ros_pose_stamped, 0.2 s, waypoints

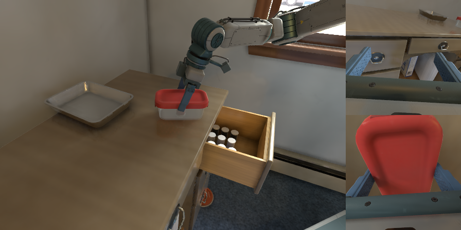R 496 -552 823, 29 -11 -95, 33 95 -1, 97. L 745 184 803, 34 -94 -7, -93 -35 11, 110. Camera 721 -43 1155, -29 -76 -58, -94 35 2
right_pose: {position: {x: 0.4962, y: -0.5520, z: 0.8230}, orientation: {x: 0.163, y: 0.974, z: -0.029, w: 0.152}}
right_gripper: {position: 0.0969}
left_pose: {position: {x: 0.7445, y: 0.1844, z: 0.8028}, orientation: {x: 0.622, y: -0.387, z: 0.535, w: 0.421}}
left_gripper: {position: 0.1100}

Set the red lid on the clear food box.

right_pose: {position: {x: 0.4967, y: -0.5520, z: 0.8192}, orientation: {x: 0.163, y: 0.974, z: -0.029, w: 0.152}}
right_gripper: {position: 0.0869}
left_pose: {position: {x: 0.7446, y: 0.1844, z: 0.8028}, orientation: {x: 0.621, y: -0.387, z: 0.536, w: 0.421}}
